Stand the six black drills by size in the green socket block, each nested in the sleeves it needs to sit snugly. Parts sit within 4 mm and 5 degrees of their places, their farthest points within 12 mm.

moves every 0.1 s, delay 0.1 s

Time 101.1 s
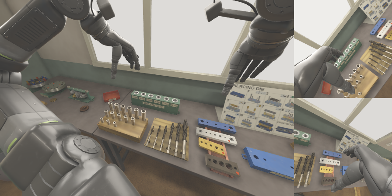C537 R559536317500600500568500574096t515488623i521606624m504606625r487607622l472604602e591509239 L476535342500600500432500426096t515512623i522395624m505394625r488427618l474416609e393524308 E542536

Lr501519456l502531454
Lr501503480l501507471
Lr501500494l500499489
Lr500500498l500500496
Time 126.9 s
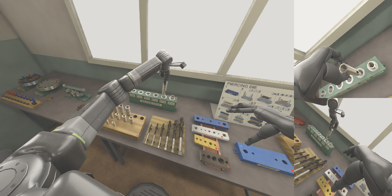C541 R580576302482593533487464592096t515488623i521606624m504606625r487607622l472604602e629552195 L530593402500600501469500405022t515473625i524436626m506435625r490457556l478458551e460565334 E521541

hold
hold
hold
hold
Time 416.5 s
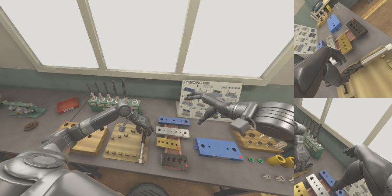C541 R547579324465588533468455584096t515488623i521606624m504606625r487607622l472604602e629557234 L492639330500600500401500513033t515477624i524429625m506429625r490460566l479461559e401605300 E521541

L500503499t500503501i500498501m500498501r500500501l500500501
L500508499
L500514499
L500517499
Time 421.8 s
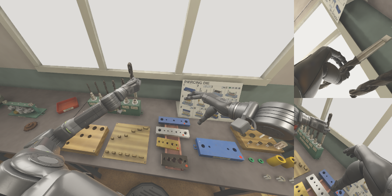C541 R547579324465588533468456584096t515488623i521606624m504606625r487607622l472604602e629557233 L474581385487501599401500487020t516471624i524436626m506436625r490457556l478458551e393601295 E521541

hold
hold
L500496497
hold
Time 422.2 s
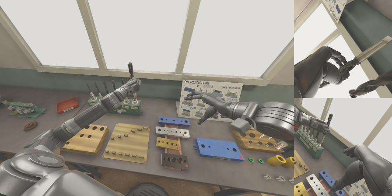C541 R547579324465588533468456584096t515488623i521606624m504606625r487607622l472604602e629557233 L474581385487501599401500487020t516471624i524436626m506436625r490457556l478458551e393600295 E521541

L500496497
hold
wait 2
L500498498
L499499497
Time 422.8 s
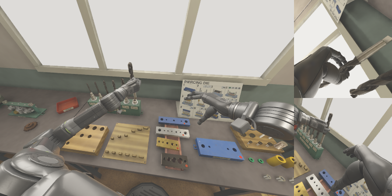C541 R547579324465588533468456584096t515488623i521606624m504606625r487607622l472604602e629557233 L474581385487501599401500487020t516471624i524436626m506436625r490457556l478458551e393600295 E521541

L499500497
L499501497
hold
hold
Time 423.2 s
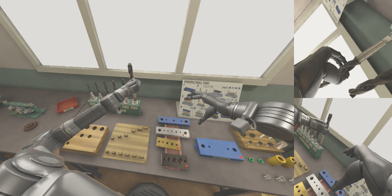C541 R547579324465588533468456584096t515488623i521606624m504606625r487607622l472604602e629557233 L473582384487501599401500487020t516471624i524436626m506436625r490457556l478458551e392601294 E521541

Lt497469487m500514494
hold
hold
L502497497501500502500
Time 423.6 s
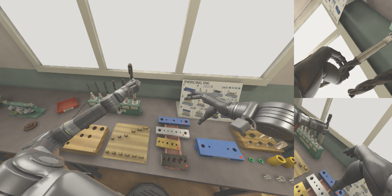C541 R547579324465588533468456584096t515488623i521606624m504606625r487607622l472604602e629557233 L473582384487501599401500487020t515471624i524436626m506436625r490457556l478458551e392601294 E521541

L502498496502500504500
L503500496502500505500
L502502497501500504500
L502503498
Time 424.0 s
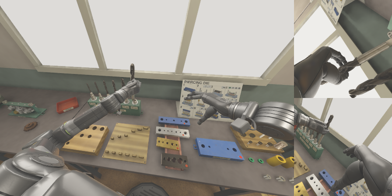C541 R547579324465588533468456584096t515488623i521606624m504606625r487607622l472604602e629557233 L474583384487498599401496486020t514470624i524436626m506435626r490457556l478458551e393601294 E521541

L501504498
L500503498t501470488m499516493
hold
hold
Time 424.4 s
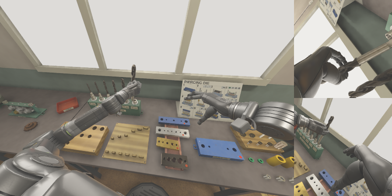C541 R547579324465588533468455584096t515488623i521606624m504606625r487607622l472604602e629557234 L474584384487497599401495487020t512470624i524436626m506435626r490457556l478458551e393602294 E521541

hold
L500496500
L500491500t504470488
L500491499
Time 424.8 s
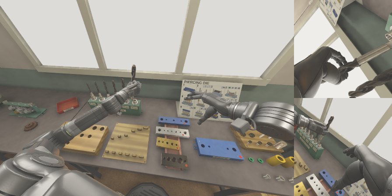C541 R547579324465588533468455584096t515488623i521606624m504606625r487607622l472604602e629557234 L474584384486498599401495486020t513470624i524436626m506435626r490457556l478458551e392601295 E521541

hold
hold
hold
L500495498
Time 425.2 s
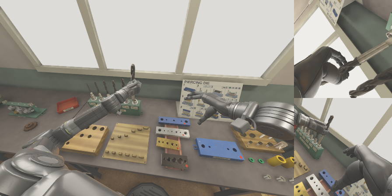C541 R547579324465588533468456584096t515488623i521606624m504606625r487607622l472604602e629557233 L474583384487499599401495487020t515471624i524436626m506435625r490457556l478458551e392600295 E521541

hold
L500496499
L500496499
L500496499
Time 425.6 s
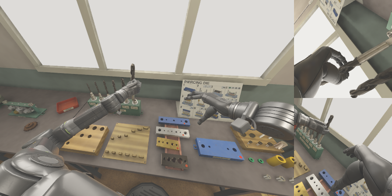C541 R547579324465588533468456584096t515488623i521606624m504606625r487607622l472604602e629557233 L474583384487498599401495487020t515471624i524436626m506435625r490457556l478458551e392600295 E521541

hold
hold
L501497498501500498500
L501498498502500496500
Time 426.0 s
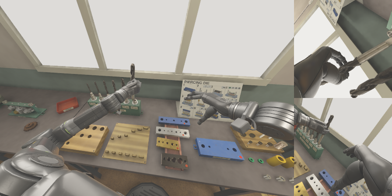C541 R547579324465588533468456584096t515488623i521606624m504606625r487607622l472604602e629557233 L474582384487498599401495487020t515471624i524436626m506435625r490457556l478458551e392600295 E521541

L501500498502500495500
L500501498502500495500
L500503499
L500504499t502469488
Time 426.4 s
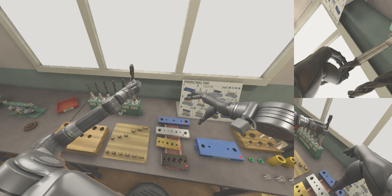C541 R547579324465588533468456584096t515488623i521606624m504606625r487607622l472604602e629557233 L474584384486497599401502487020t515471624i524436626m506435625r490457556l478458551e394605292 E521541

L500502498
hold
hold
hold
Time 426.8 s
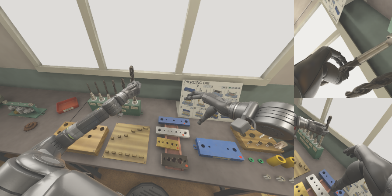C541 R547579324465588533468456584096t515488623i521606624m504606625r487607622l472604602e629557233 L474585384486497599401502486020t515471624i524436626m506436625r490457556l478458551e395606291 E521541

L501503499
L500508499
L500509498
L500508499499500500500t504469487
L500507500
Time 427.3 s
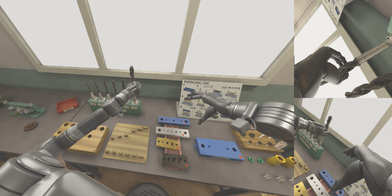C541 R547579324465587533468455584096t515488623i521606624m504606625r487607622l472604602e629557234 L474586384487495599401502487020t513471624i523436626m506436625r490457556l478458551e395607291 E521541

hold
hold
L499501502t506469488
L498497503
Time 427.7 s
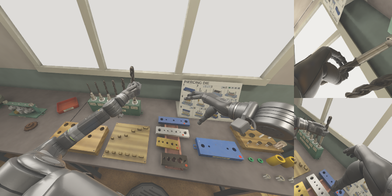C541 R547579324465588533468455584096t515488623i521606624m504606625r487607622l472604602e629557234 L474586384487495599401503487020t513471624i524436626m506435625r490457556l478458551e395607291 E521541

L498497503
hold
L500498500
hold
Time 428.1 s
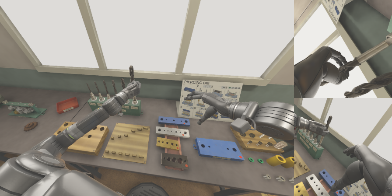C541 R547579324465588533468456584096t515488623i521606624m504606625r487607622l472604602e629557233 L474586385487497599401502487020t515471624i524436626m506436625r490457556l478458551e395606291 E521541

hold
L500499499500499500500t502484495i499509497m499508496
L500498499t499500500i500501500m500501500
Lt500501500i500499500m500499500
Lt500501500i500498500m500498500
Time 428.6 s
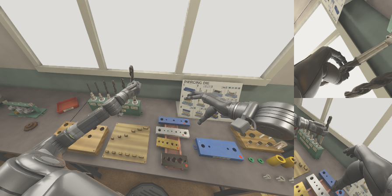C541 R547579324465588533468455584096t515488623i521606624m504606625r487607622l472604602e629557233 L474585385486497599401502486022t515473625i524436626m506435626r490457556l478458551e395606292 E521541

Lt500501500i500498500m500498500
Lt500502500i500497500m500497500
Lt500508500i499492500m500492500r500500503l500501503
Lt500510500i499490500m500490500r500501504
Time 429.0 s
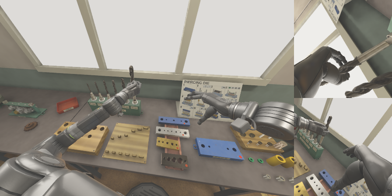C541 R547579324465588533468455584096t515488623i521606624m504606625r487607622l472604602e629557234 L474585385486497599401502486027t515475625i524432626m506432626r490457556l478458551e395606292 E521541

Lt500507500r500502507l501502506
Ll500501504
Lm500499500r500500504l500500503
Lr500500502l500500502
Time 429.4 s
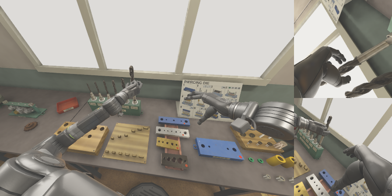C541 R547579324465588533468455584096t515488623i521606624m504606625r487607622l472604602e629557234 L474585385486497599401502486045t515483625i523423626m506423626r490459563l478460557e395606292 E521541

Lr500500502
L500501500
Lr500500502l501500501
hold
L500499499
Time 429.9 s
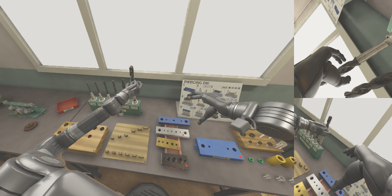C541 R547579324465588533468455584096t515488623i521606624m504606625r487607622l472604602e629557234 L474586385486497599401502486045t515483625i523423626m506423626r490459566l479460559e395606292 E521541

Ll500501501
hold
L501499496500499500500
L502499490
L504495481500499499500
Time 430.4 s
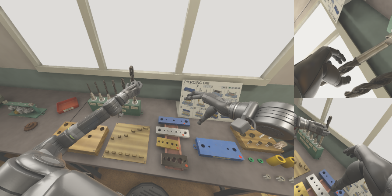C541 R547579324465588533468455584096t515488623i521606624m504606625r487607622l472604602e629557234 L474586383485497599401502485045t515483625i523423626m506423626r490459566l478461560e395607291 E521541

L505488471499499498500
L505480471496498495500
L503472482491498490500
L502468492488497487500
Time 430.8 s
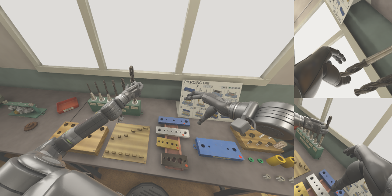C541 R547579324465588533468455584096t515488623i521606624m504606625r487607622l472604602e629557234 L475579374483504598402508483045t515483625i523423626m506423626r490459566l478461560e396607291 E521541

L501468497486497486500
L501471498486497485500
L501472499486498485500
L501473498487497485500
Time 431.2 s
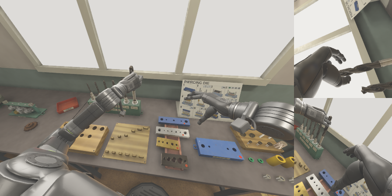C541 R547579324465588533468455584096t515488623i521606624m504606625r487607622l472604602e629557233 L476568373482526595406524476045t515483625i523423626m506423626r490459566l478461560e401604301 E521541

L500473499487497485500
L501475500486497485500
L501476501486497485500
L501476501487497485500e526490523
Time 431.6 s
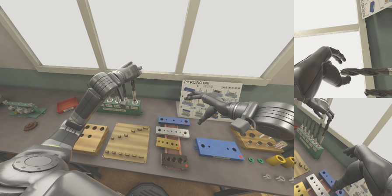C541 R547579324465588533468455584096t515488623i521606624m504606625r487607622l472604602e629557234 L476559373486547587414537466045t515483625i523423626m506423626r490459566l478461560e410600311 E521541

L500476501487497485500
L500476502487497485500
L500476503486497485500
L501477505486497485500
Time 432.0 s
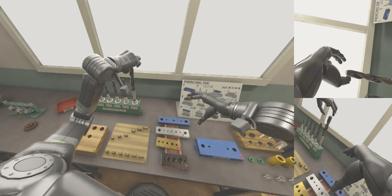C541 R547579324465588533468455584096t515488623i521606624m504606625r487607622l472604602e629557234 L477551374495565576424547455045t515483625i523423626m506423626r490459566l478461560e419595320 E521541

L502477507487497485500
L503479511487497485500
L503483516487497485500
L504489520487497485500
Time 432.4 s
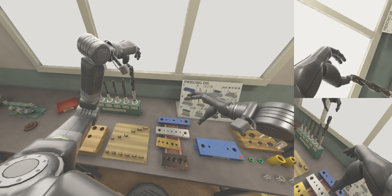C541 R547579324465588533468455584096t515488623i521606624m504606625r487607622l472604602e629557233 L478544378507578562436551443045t515483625i523423626m506423626r490459566l478461560e428588326 E521541

L505494523487497485500
L505497524487497486500
L505498525488497487500
L505499522491498489500
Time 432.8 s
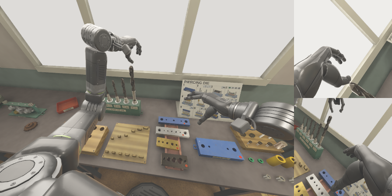C541 R547579324465588533468455584096t515488623i521606624m504606625r487607622l472604602e629557233 L481543387521586547449551431045t515483625i523423626m506423626r490459566l478461560e435584329 E521541

L504498516494498492500
L502499508497499496500
L500498503
hold
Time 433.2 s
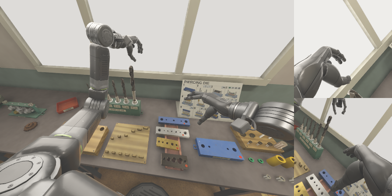C541 R547579324465588533468455584096t515488623i521606624m504606625r487607622l472604602e629557233 L483543392526587542454550427045t515483625i523423626m506423626r490459566l478461560e437583330 E521541

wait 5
L499499498
hold
hold
hold
Lt504498500i501496500
Lt529483498i502478498m500488502r500501504l501500501
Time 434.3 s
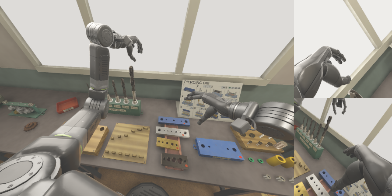C541 R547579324465588533468455584096t515488623i521606624m504606625r487607622l472604602e629557233 L482543392526587543454550427045t515483625i523423626m506423626r490459566l478461560e437583330 E521541

Lt549461485i502458490m500466501r498491534l500500514
Lt548442468i502445476m499443491r494449554l492477540
Lt521434456i501456475m498445482r493406532l481436537
Lt490445460m498458475r493410502l479422513
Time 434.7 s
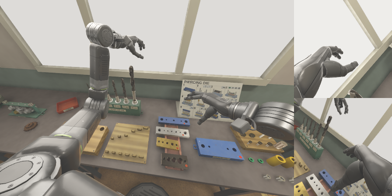C541 R547579324465588533468455584096t515488623i521606624m504606625r487607622l472604602e629557233 L482543392526587543454550427048t570439605i526373612m506378624r486435615l477453589e437583330 E521541

Lt483469478i501490490r498443478l487440489
Lt489489494l498476486
Lt496498500i500500499m500497497r501491492l502492492
L499502499i500501500l501495495
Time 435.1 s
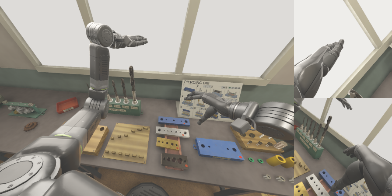C541 R547579324465588533468455584096t515488623i521606624m504606625r487607622l472604602e629557233 L482543392526587543454550427029t558397575i527358599m504348603r482358600l460382590e437583330 E521541

L499509499t500500501l500496497
L499521498t499499499i500497495r500499499l500498498
L499536498r500499498
L499547498t501500499l500500499e495538479
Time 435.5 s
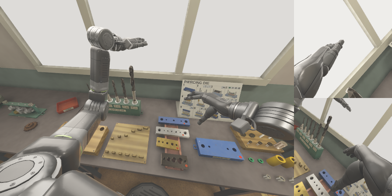C541 R547579324465588533468455584096t515488623i521606624m504606625r487607622l472604602e629557233 L482549392526587543454550427028t557397575i526361602m504347602r483354597l461378586e435590327 E521541

L499553497t501500499
L500547497t500500499r500499498
L500536498t499499500
L500525499i500501500
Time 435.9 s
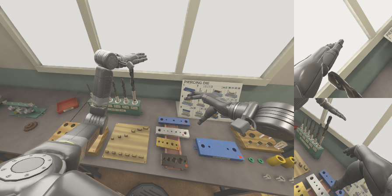C541 R547579324465588533468455584096t515488623i521606624m504606625r487607622l472604602e629557233 L482568391526586543454550427028t556396574i526359601m504347602r483357600l460377585e433604317 E521541

L500518499i501497496r499498497
L500516500
L499516501
L499520502
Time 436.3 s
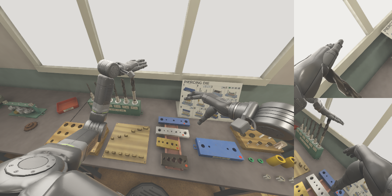C541 R547579324465587533468455584096t515488623i521606624m504606625r487607622l472604602e629557234 L482575391526586543454551427028t556396574i527360601m504347602r482358601l460377585e432608314 E521541

L499521503i500497496
L500516503i500501500
L500511501i500497496
hold
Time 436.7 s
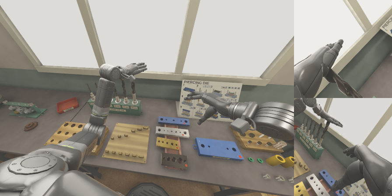C541 R547580324465588533468455584096t515488623i521606624m504606625r487607622l472604602e629557234 L482580392526587543453550427027t556396574i526361602m504347602r482358601l460377585e431610312 E521541

hold
hold
L500511501i500501500
L500517501i500497496
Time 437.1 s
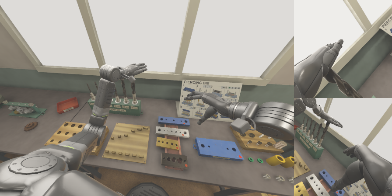C541 R547579324465587533468455584096t515488623i521606624m504606625r487607622l472604602e629557234 L482580392526587543453550427027t556396574i526360601m504347602r482358601l460377585e431610312 E521541

L500527501
L500532501
L500535501
L500534501i500501500
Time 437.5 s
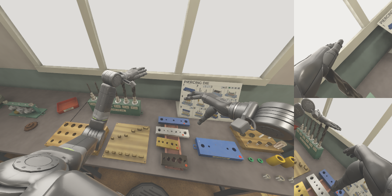C541 R547579324465587533468455584096t515488623i521606624m504606625r487607622l472604602e629557234 L482590392526587543453550427028t556396574i526359600m504347602r482358601l460377585e430615307 E521541

L500528501i501497496
L500521501
L500514501
hold
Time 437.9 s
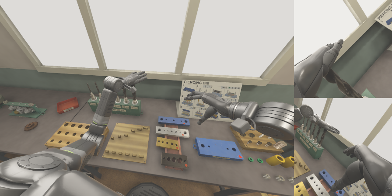C541 R547579324465587533468455584096t515488623i521606624m504606625r487607622l472604602e629557234 L482595392526586544453550427028t556396574i527359600m504347602r482358601l460377585e429617304 E521541

hold
Li500501500
Li500497496
Li500497496
L500513502
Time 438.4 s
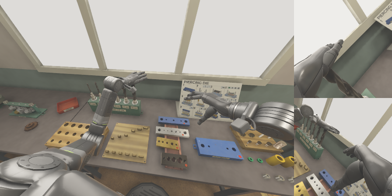C541 R547579324465587533468455584096t515488623i521606624m504606625r487607622l472604602e629557234 L482595392525587543453550427028t556396574i526360601m504347602r482358601l460377585e429617305 E521541

hold
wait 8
L500508500
L501502499
L501490499e505499504
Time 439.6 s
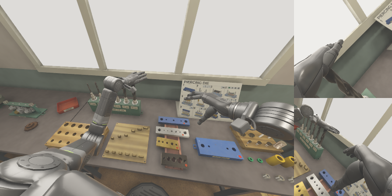C541 R547579324465587533468455584096t515488623i521606624m504606625r487607622l472604602e629557234 L482594392525587543453549427028t556396574i526360601m504347602r482358601l460377585e429617305 E521541

L500478497e506494509
L498468485
L496466471
L494476457
